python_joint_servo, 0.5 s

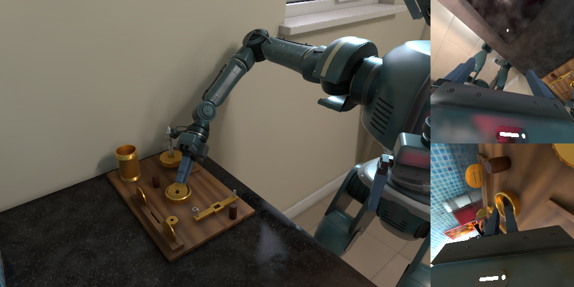R joints 62 97 -92 110 126 -16 37, 431 -409 55, 67 38 -64, -55 -32 -77, 14. L joints 120 36 -93 126 -63 88 -63, 307 98 248, 1 0 -100, 48 -88 0, 110. Torso joints 374. Base. Camera 758 184 586, -51 -68 -52, -80 60 -1
right.servo_j([1.090, 1.689, -1.614, 1.924, 2.203, -0.277, 0.652])
right.gripper.move(0.014)
left.servo_j([2.090, 0.635, -1.632, 2.192, -1.092, 1.536, -1.106])
left.gripper.move(0.110)
torso.move(0.374)
base.move(0.000, 0.000, 0.000)

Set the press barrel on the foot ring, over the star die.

right.servo_j([1.117, 1.729, -1.656, 1.936, 2.295, -0.286, 0.545])
